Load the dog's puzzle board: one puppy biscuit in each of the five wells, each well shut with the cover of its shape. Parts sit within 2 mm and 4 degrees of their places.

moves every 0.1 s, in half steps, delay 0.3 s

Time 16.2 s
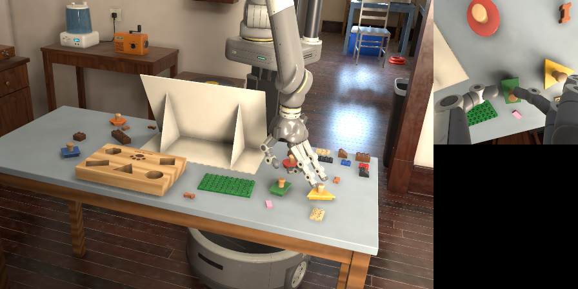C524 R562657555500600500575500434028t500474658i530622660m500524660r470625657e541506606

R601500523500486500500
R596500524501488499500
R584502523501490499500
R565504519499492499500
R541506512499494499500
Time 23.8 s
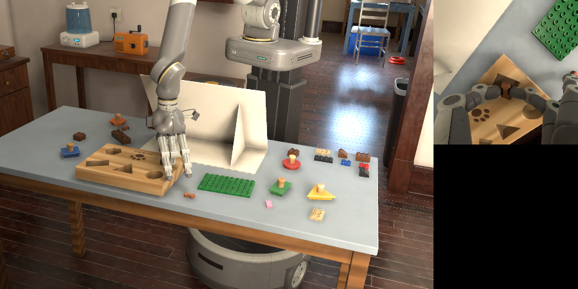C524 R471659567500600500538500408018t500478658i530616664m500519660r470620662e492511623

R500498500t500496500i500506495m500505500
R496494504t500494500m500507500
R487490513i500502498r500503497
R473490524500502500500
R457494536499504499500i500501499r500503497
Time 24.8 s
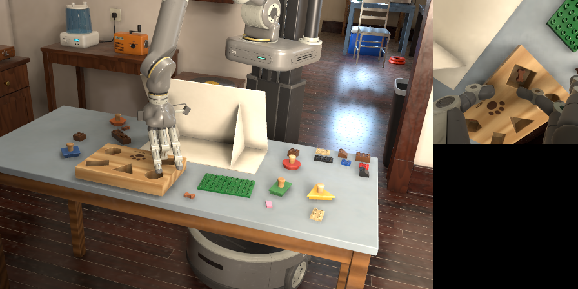C524 R463657573500600500536500407040t500468657i530624657m500531660r470617664e487509629

R416500543500522500500r500505496
R417500542501524499500r500504496
R418500543501526499500
R423500545499528499500
R430500549499530499500
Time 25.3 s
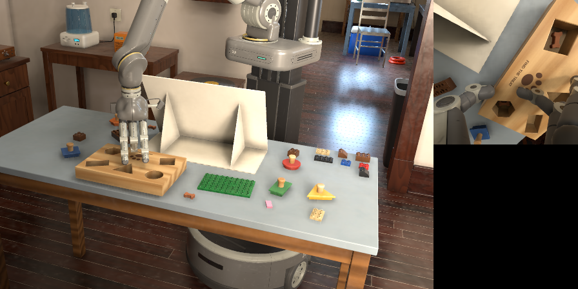C524 R439657586501600500519500402040t500467658i530624657m500531660r470621660e477513637

R435498552500530500500
R443500556501532499500
R451500561500532497500
R461500568499534499500
R475500577499534499500
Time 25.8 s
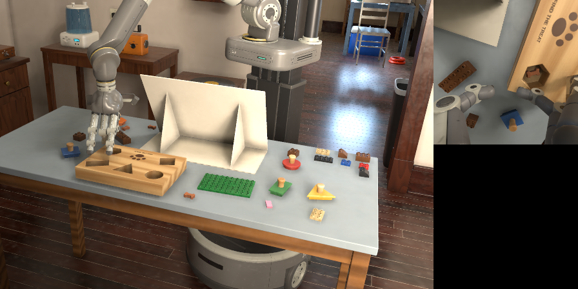C524 R418657599503600500492500400040t500467658i530624657m500531660r470624657e469518645

R490500582499534499500
R502498589499534499500
R517500595500532497500
R529500599501530499500
R539500594500528500500
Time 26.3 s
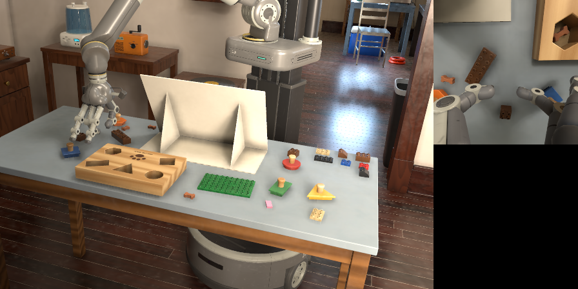C524 R409657619505600498460500408040t500467658i530624657m500531660r470624657e465516656

R546500587499524499500
R542504575500518497500
R527508546500510497500
R514508522501504499500
hold
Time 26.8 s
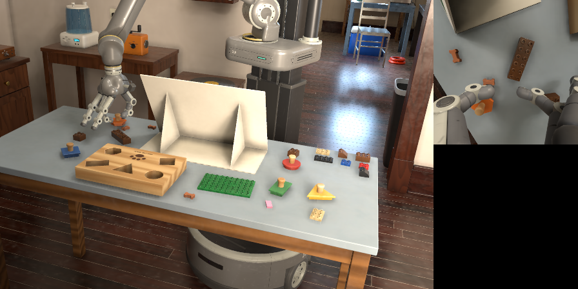C524 R418657645504600495436499423040t500467658i530624657m500531660r470624657e466506669

R501500501
R500500500500500500500
hold
hold
hold
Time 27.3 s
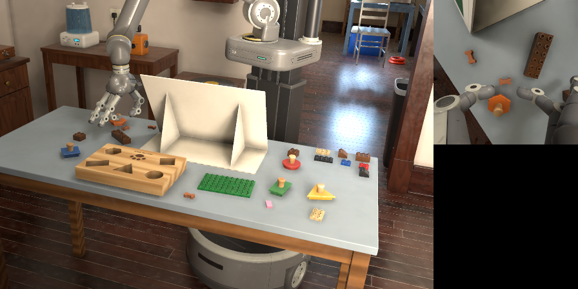C524 R422658652505600495432500427040t500467658i530624657m500531660r470624657e467505672

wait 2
R500502500499500501500
R500506500497500503500
R500518500496500504500
R500530500493500507500
R501538499494500506500
R501540499496500501500
R500532500
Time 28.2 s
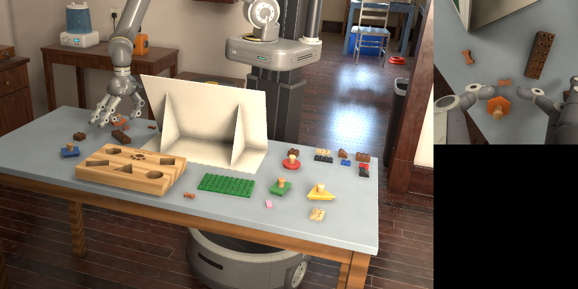C524 R422661652502600493432496427040t500467658i530624657m500531660r470624657e466506674

R499522501499500501500
R500510500
hold
hold
Rt500505501m500495500
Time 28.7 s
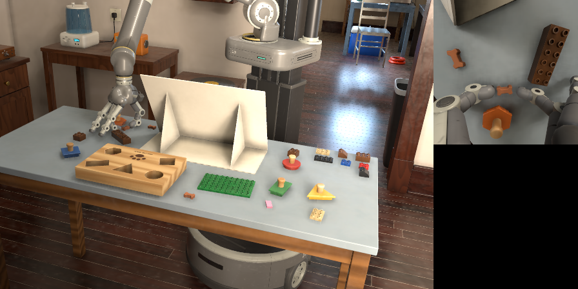C524 R422670652501599490432493427040t500467657i530624657m500531660r470624657e462512676

hold
Rm500495500
Rt500503501m500495500
Rm500495500
Rt500503500m500495500
Rt500499500i500499501m500498499r500499501
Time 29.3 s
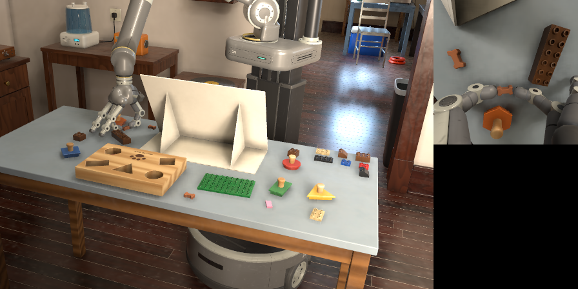C524 R422670652501600490432493427031t500472657i530624657m500526660r470624657e462512676

Ri500496504m500499499r500496504
R500500497i500495505r500494505
R501492499t500501500i500494505m500498499
R498474490500502500500i500498502
R494452475501504501500r500497502
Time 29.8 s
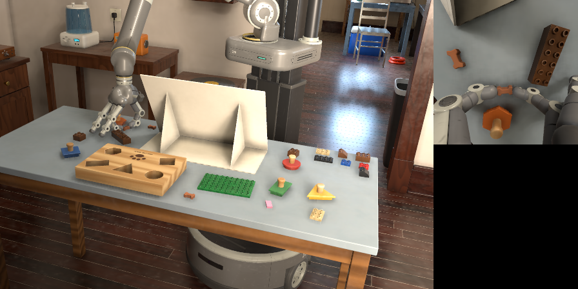C524 R422670652501600490432493427028t500472657i530623658m500523660r470623658e462512676

R488444449503508500500i500499501
R484452425503512500500i500499500
R481468408503514500500
R482486401503516500500
R485496398503518500500
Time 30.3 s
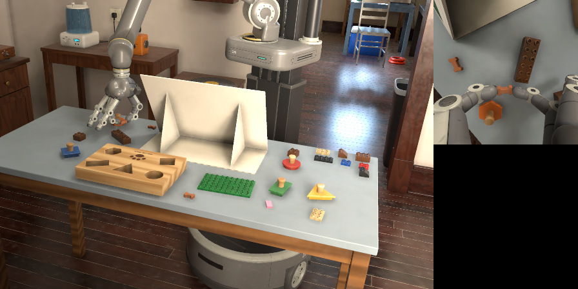C524 R420659643500600491429493430028t500472658i530619662m500523660r470616664e466506671

R488500398503516500500
R490500398503516500500
R492500400503516500500
R493500398503516500500
R499500398503516500500
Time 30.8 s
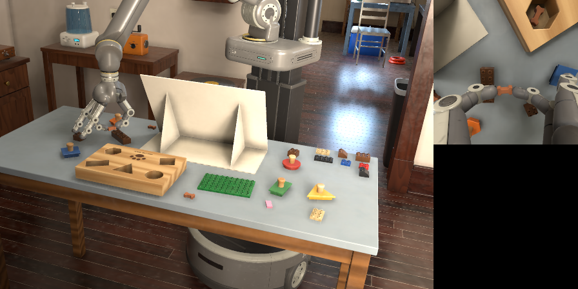C524 R416656619499600494419496441028t500472658i530613666m500523660r470616664e471510651

R502500398503516500500
R503500400503516500500
R506500400503516500500
R507500398501514501500
R509502405501514501500
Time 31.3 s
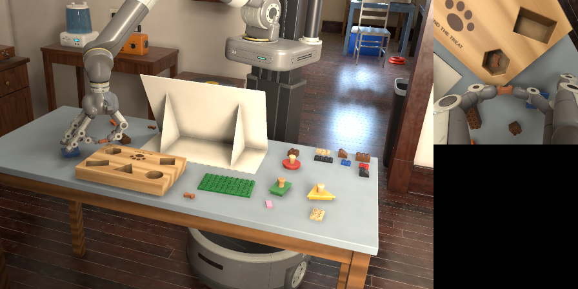C524 R415656587500600498410499456028t500472658i530613667m500523660r470616664e476521632

R510508418501514499500
R508512441500510500500
R505514466
R503510486499502501500
hold
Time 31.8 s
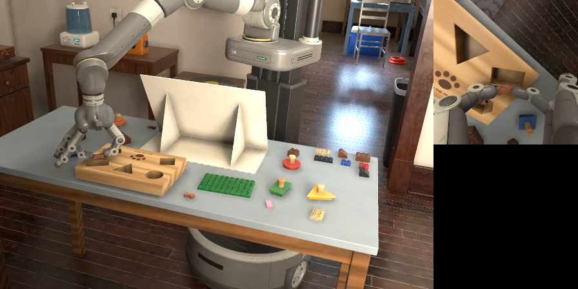C524 R417658562501600500405501469028t500472658i530613667m500523660r470616664e481537618

hold
hold
hold
R499498499i500503498m500499500
R499496499t500501500i500501500m500499500
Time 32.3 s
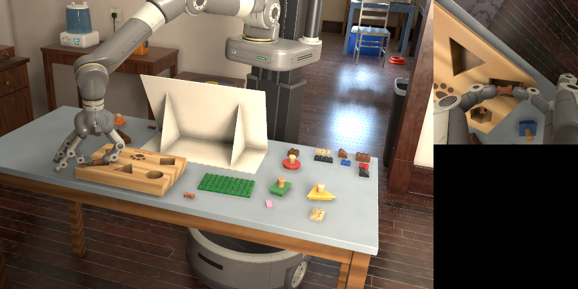C524 R418659559500600500404500471028t500472658i530613667m500523660r470616664e482541616

Rt500498500m500502500
Rt500497500m500503500
Rt500495500i500498502m500504500
Ri500502499m500506500r500502498
Ri500507494r500505496
Ri500509493r500507495
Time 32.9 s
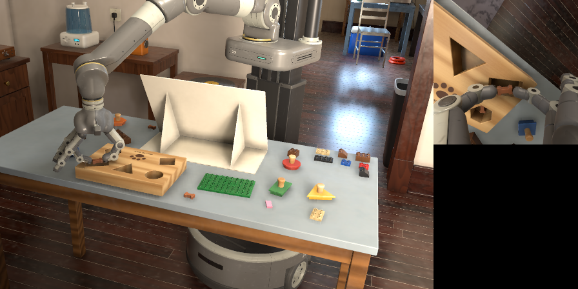C524 R418659559500600500404500471031t500471658i530613666m500524660r470616664e482541616

Ri500508493r500506496
R500498503t500503501i500508493m500498500r500504497
R499494507500502500500t500506499i500505496m500493498r500500499
R496490516500508500500t500503500i500505495m500498500r500501499
R489492531500518500500t500503499i500503497m500495498r500500499
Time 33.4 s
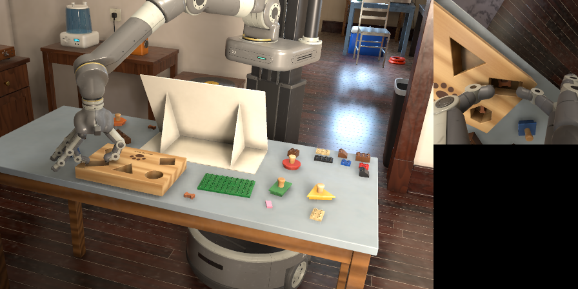C524 R418659559500600500404500471040t500467657i530619662m500530660r470623658e482541616

R484494548500528500500t500509497i500498502m500486494r500495504
R484496560500534500500t500502501i500502499m500499501r500501500
R485498564500536500500t500504499i500498502m500494499r500499501
R487500565501538499500t500498501i500502498m500506503r500503498
R487500565501538499500t500498501i500502498
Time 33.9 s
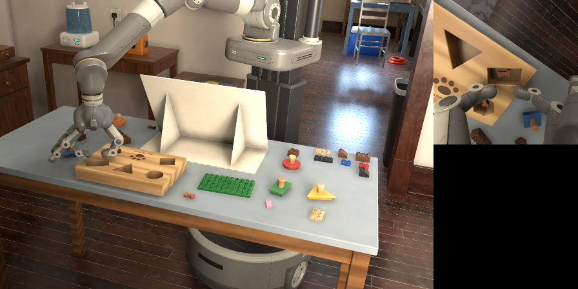C524 R416657564500600500402500480030t500471657i530623658m500524659r470623658e481536618

R491500564500536500500m500505502
R494498564500536500500i500503497
R498500562500538500500
R499500561500538500500
R501500559500536500500
